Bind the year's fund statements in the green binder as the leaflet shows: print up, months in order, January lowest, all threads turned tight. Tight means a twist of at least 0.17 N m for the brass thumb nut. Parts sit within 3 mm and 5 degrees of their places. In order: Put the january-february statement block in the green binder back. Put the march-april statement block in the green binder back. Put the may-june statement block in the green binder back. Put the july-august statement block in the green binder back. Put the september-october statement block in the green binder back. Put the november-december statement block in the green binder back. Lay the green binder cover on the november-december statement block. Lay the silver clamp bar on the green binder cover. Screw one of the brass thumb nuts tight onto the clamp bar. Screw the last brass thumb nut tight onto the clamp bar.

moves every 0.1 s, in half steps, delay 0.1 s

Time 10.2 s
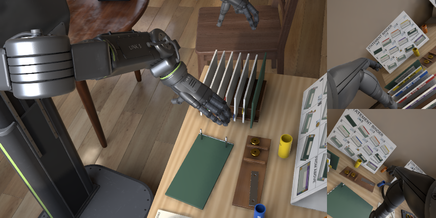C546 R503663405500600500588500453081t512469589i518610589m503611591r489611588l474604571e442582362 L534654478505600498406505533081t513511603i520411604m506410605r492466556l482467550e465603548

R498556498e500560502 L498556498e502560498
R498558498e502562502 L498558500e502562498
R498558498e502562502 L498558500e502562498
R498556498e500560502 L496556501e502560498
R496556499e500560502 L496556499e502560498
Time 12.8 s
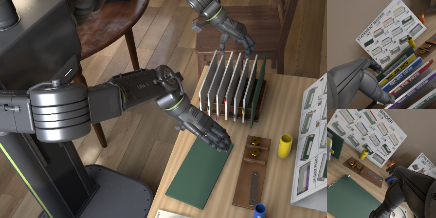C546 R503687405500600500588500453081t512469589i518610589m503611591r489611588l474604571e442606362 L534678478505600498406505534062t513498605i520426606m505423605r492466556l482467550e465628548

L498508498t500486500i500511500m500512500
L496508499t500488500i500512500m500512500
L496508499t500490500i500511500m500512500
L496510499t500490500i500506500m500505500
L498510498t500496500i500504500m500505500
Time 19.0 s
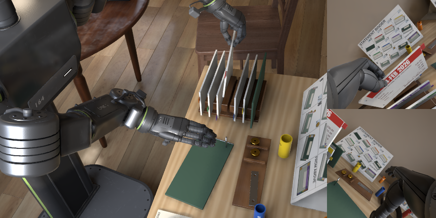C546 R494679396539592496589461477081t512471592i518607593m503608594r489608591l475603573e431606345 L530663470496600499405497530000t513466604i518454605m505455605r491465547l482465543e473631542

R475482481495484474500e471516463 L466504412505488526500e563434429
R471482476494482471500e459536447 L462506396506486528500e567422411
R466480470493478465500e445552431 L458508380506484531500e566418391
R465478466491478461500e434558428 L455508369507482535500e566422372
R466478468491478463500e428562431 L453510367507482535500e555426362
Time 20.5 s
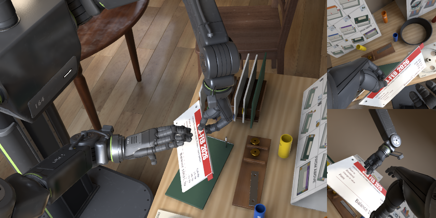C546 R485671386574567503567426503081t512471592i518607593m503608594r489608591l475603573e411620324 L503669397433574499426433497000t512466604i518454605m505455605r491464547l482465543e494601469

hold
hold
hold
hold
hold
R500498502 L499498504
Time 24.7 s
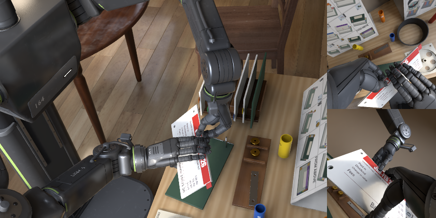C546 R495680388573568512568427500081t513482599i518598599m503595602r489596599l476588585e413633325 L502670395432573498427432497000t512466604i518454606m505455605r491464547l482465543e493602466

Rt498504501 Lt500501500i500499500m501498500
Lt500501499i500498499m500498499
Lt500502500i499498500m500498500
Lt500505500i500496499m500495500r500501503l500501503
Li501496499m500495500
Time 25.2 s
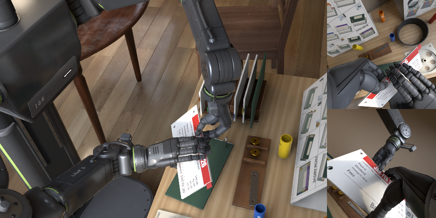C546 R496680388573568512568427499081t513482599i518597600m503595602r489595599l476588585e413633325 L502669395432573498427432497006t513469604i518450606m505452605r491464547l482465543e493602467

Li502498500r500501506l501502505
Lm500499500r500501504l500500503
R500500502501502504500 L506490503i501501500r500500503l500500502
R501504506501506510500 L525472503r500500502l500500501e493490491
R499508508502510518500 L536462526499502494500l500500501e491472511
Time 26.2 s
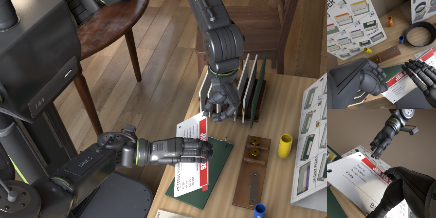C546 R496684389561579507579440491081t512482599i518597600m503595602r489596599l476588585e418630329 L510665408441581499419441501013t513473604i520448605m505447605r492466555l482466549e492595479

R500522514503520536500e541476533 L500518641493518461500e486522659
R500520512503520536500e539476533 L500520641495518460500e479542662
R500522512502520534500e537482534 L500520641495518460500e467564666
R500522514502520534500 L502520641495516460500e453578663
R500522512502520534500 L500520641495516460500e435602666
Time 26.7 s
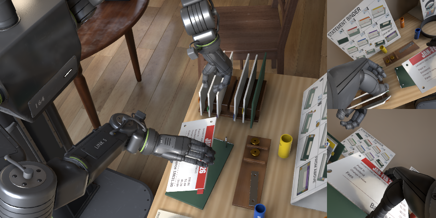C546 R496690392540592502590462478081t513481599i518597600m503595602r489595599l476588585e426626335 L512669437466594500407466515013t513473604i520448605m505447605r492467556l482467550e488598512

R500520514503520536500 L500520641495516460500e414620658
R500522514503520536500 L500522641495516460500e389636654
R502524512503518536500 L500522643495516460500
R501534510504518534500 L502530641497514462500
R499550510504518530500 L501542633497512464500
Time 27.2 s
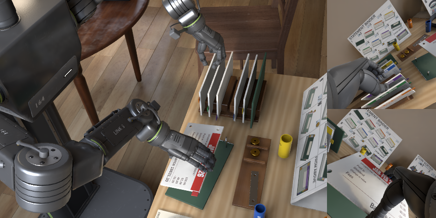C546 R495695395516599500592485465081t513481599i518597600m503595602r489595599l476588585e433624342 L514673466493600497404494527013t513473604i520448605m505447605r492467556l482468550e469623545

R499560508503514524500 L499558605498510472500
R499562504 L498570565500506482500e421526528
R498550500 L498562529e471494512
R498530498 L497540508
R498512498
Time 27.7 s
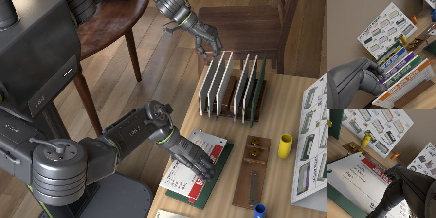C546 R495706396500600501590500457081t513481599i518597600m503595602r489595599l476588585e437631347 L515685485511599496406512533013t513473604i520448605m505447605r492467556l482468550e446636557

hold
hold
hold
hold
hold
R498498498 L498498496
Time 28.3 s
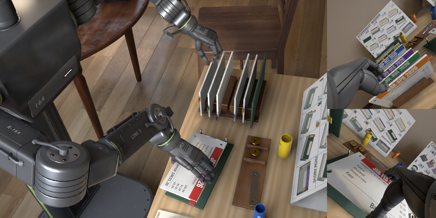C546 R495708396500600501590500457081t513481599i518597600m503595602r489595599l476588585e437632348 L515687485511599496406512533013t513473604i520448605m505447605r492467556l482468550e446636557

R498498496
L498498496
hold
hold
hold
hold
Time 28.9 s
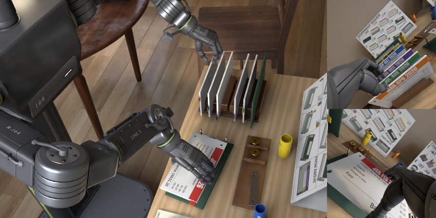C546 R495708396500600501590500457081t513481599i518597600m503595602r489595599l476588585e437632347 L515687485511599496406512533013t513473604i520448605m505447605r492467556l482468550e446635557

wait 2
R504498516502500498500
R512500533503500496500e518506528
R520500546505502495500
R522500548505502495500
R517500534t500503501i498492503r501497501
hold
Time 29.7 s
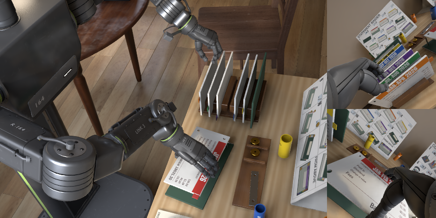C546 R498708402502600503590499456081t513481599i518597600m503595602r489595599l476588585e439633352 L515687485511599496406512533013t513473604i520448605m505447605r492467556l482468550e446635557

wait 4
Rt498504501i500492503r500497501
hold
hold
R498504498500498498500 L498514500
R498512498500496498500 L498530500e510492499
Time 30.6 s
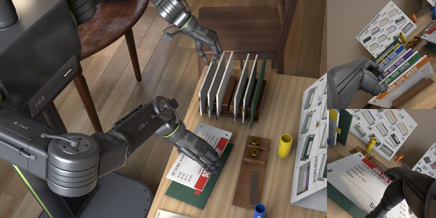C546 R499708405503600504590499456081t513482599i517597600m503595602r489595599l476588585e440634354 L515687485511599496406512533013t513473604i520448605m505447605r492467556l482468550e446635557

R498516498 L496536501e516484496
R498518498 L494532501
R498516498 L494526501
R496516499t497503501i500492503m501498500 L494522501
hold
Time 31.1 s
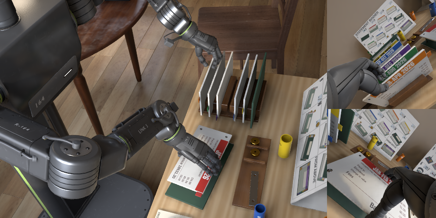C546 R500712404504600504590498457081t513482599i517597600m503595602r489595599l476588585e440636354 L514693485511599496406512533013t513473604i520448605m505447605r492467556l482468550e448633557

L496506499
hold
hold
hold
R498502500502500500500 Lt500499500i500502500m500502500
R500508500 L498498500t500496500i500504500m500504500
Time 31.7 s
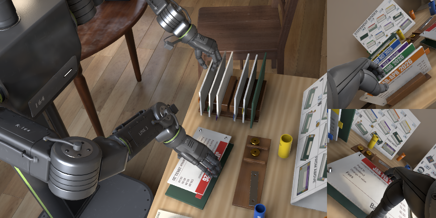C546 R499713404504600504590498457081t512481599i517596600m504595602r489595599l476588585e440637354 L514695485511599496406512533013t513473604i520448605m505447605r492467556l482468550e449633556

R500516500 Li500504500m500504500
R498520500 Lt500497500i500504500m500504500
R498522498e503514510 Lt500497500i500505500m500504500
R498522498e503512510 Lt500497500i500505500m500504500
R498520500e503510510 Lt499500500i500505500m500505500
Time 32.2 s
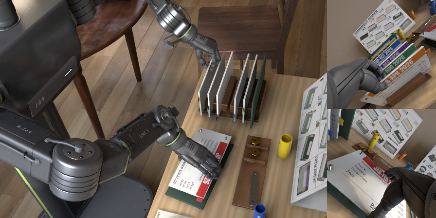C546 R500716404504600505590499457081t512481599i517596600m504595602r490595599l476588585e440639354 L514695485511599496406512533004t513469604i520453605m505453605r492467556l482468550e449633556

R498516500 Lt500495498i499503499m500502499
Lt502481492i497508496m500507495r500500498l501499498
Rt500504501m500498501 Lt504469484i496513493m499512492
Lt505468482i496516492m499514492r500500497l501500498
Li498517491m498514491l500500498
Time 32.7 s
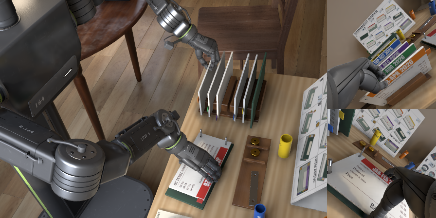C546 R500720404504600505590499457081t512481599i518596600m504595602r490595599l476588585e440641355 L514695485511599496406512533000t512467604i517455605m506455604r492467554l482467549e449633556

Lt505470483m499515491r500500498l500500498
Li496516492r500500498l500500498
Lr500500498l500500498
hold
Lr500500498l500499498
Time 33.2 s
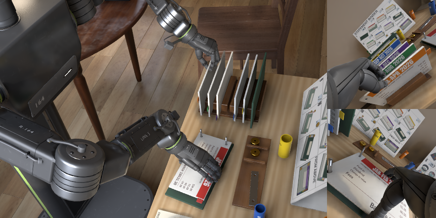C546 R500720404504600505590499457081t513482599i517597600m503595602r489595599l476588585e440641355 L514695485511599496406512533000t513467604i520456605m506455604r492467551l482467546e449633556

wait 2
Rt500502501i500496502m500499500r500499501 Lr500499498l500499499
Rt501500500i500500501m500500501r500500501
Rt500499499i500501499m500501499r500501499l500501499
Rt499498499i500501499m500502499r500501498l500502499
Rt499497498i500501498m500502498r500502498l500503498 Lr500499499
Rt500497498i500502498m500503498r500503498l500503498
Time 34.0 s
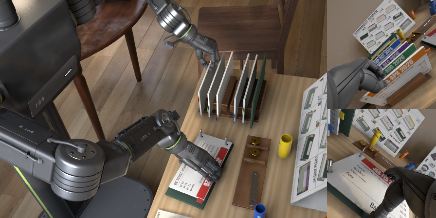C546 R500720404504600505590499457081t513480598i518599599m503597601r489596598l476589585e440641355 L514695485511599496406512533000t513467604i520456605m506455604r492466548l482465543e449633556

R496500499t500493495i500508494m500509494r500509494l500509493
Rt500493495m500509493l499511491
Rr500507495l499509491
hold
hold
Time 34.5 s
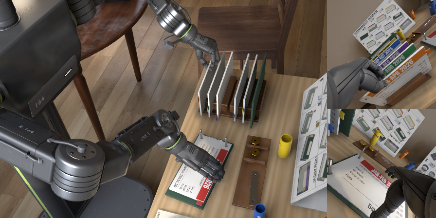C546 R500720404504600505590499457081t513472592i518606593m503606594r489606592l475601575e440641355 L514695485511599496406512533000t513467604i520456605m506455604r492465547l482465543e449633556

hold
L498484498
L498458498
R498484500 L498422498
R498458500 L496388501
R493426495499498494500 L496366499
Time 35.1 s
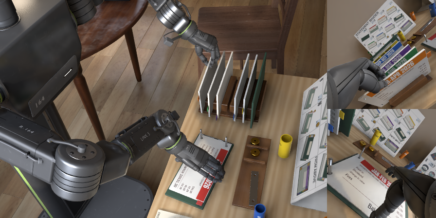C546 R500719404504600505590499457081t513471592i518607593m503607593r489607591l476601575e440641355 L514690485511599496406512533000t513467604i520456605m506455604r492465547l482465543e447633557

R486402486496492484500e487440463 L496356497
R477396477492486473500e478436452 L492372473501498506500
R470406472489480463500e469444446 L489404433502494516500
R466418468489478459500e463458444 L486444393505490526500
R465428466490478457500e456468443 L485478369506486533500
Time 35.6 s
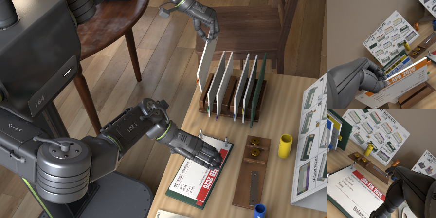C546 R497702402516599502592485463081t513471592i518607593m503607593r489607591l475601575e437630348 L514665482508600496406509532000t513467604i520456605m506455604r492465547l482465543e450631556

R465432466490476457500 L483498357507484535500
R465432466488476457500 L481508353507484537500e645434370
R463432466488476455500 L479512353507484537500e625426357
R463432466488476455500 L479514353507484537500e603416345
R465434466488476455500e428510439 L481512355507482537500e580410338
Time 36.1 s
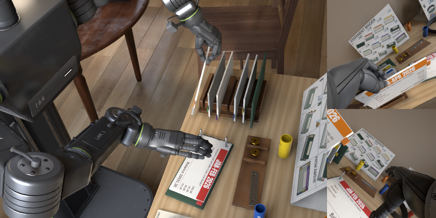C546 R492687395545589499587456481081t513471592i518607593m503607593r489607591l475602574e427624336 L510664454483599500404483522000t513467604i520456605m506455604r492465547l482465543e481618534

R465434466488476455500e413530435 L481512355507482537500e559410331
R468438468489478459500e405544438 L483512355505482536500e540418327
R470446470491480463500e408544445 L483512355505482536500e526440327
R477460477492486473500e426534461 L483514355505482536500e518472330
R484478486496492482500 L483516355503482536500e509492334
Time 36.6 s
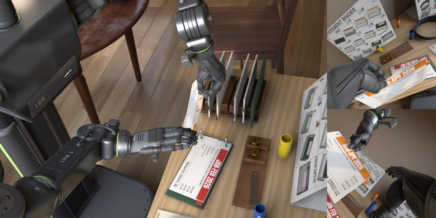C546 R486673388569572502572431498081t513471592i518607593m503607593r489607591l475602574e411629324 L506667424457590501410457509000t513467604i520456605m506455604r492465547l482465543e493601500

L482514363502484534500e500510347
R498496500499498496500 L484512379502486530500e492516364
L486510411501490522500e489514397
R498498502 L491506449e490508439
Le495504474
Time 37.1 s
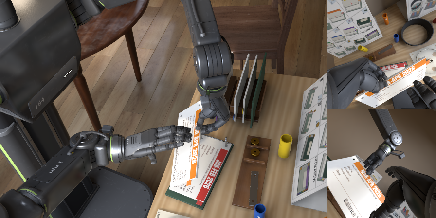C546 R485671386574567503567426502081t513471592i518607593m503607593r489607591l475602574e405631321 L502669397437578499422437497000t513467604i520456605m506455604r492465547l482465543e493601469

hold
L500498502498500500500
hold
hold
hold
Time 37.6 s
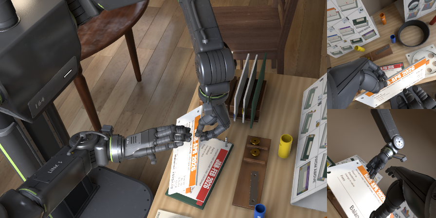C546 R485671386574567503567426502081t513471592i518607593m503607593r489607591l475602574e405631321 L502670394436577498423436497000t513467604i520456605m506455604r492465547l482465543e493601466

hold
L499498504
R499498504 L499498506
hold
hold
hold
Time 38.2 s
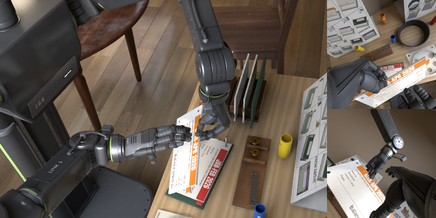C546 R485671386574567503567426502081t513471592i518607593m503607593r489607591l475602574e405631321 L502670395436577498423436497000t513467604i520456605m506455604r492465547l482465543e493601467

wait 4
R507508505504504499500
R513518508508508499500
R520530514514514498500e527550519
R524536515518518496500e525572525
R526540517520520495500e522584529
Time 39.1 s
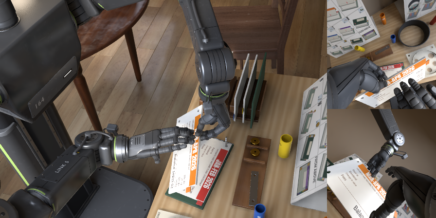C546 R487674388575566503566425495081t513471592i518607593m503607593r489607591l475602574e408635323 L502670395436577498423436497000t513467604i520456605m506455604r492465547l482465543e493601467

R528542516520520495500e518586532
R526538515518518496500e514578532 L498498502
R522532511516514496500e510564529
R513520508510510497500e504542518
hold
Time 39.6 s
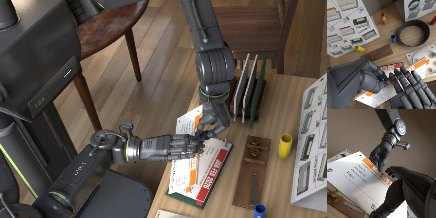C546 R493682390577564502563426477081t513471592i518607593m503607593r489607591l475602574e411651329 L502670395436577498423436497000t513467604i520456605m506455604r492465547l482465543e493601467

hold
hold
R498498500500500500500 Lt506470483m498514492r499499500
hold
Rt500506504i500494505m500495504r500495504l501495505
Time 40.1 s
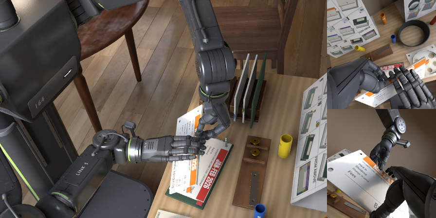C546 R494682390577564502562426475081t513471592i518607593m503607593r489607591l475602574e412654330 L502670395436577498423436497000t513467604i520456605m506455604r491464547l482465543e493601467

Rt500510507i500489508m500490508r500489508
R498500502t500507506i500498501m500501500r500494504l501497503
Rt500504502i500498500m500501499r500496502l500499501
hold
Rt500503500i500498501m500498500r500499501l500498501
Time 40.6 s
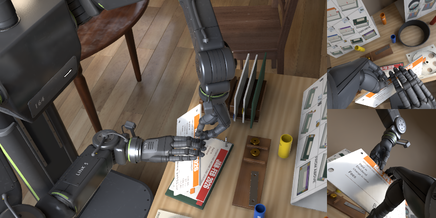C546 R494682391577564502562426475081t513479598i518600597m503604596r489599596l476597579e412654330 L502670395436577498423436497000t514467604i520456605m506456604r491464547l482465543e493601467

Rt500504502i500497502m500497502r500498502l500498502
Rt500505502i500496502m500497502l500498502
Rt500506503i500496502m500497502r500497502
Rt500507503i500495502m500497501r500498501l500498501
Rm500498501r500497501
